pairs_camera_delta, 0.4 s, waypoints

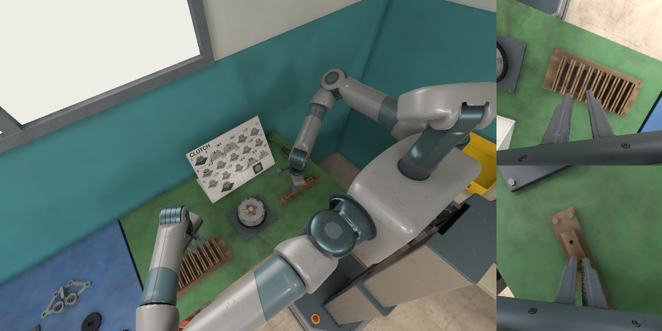R 232 123 1169, 8 60 79, -8 -79 61, 9. L -197 308 875, 7 60 80, -44 74 -51, 25. Base. Camera 1065, -8 -60 -80

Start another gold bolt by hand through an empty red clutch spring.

R: position x=-12 y=-18 z=-32 rotation rx=-0.2 ry=-0.8 rz=-1.3 grip=-9 | L: position x=+0 y=+0 z=+0 | base forward=+0 left=+0 turn_left=+0.0
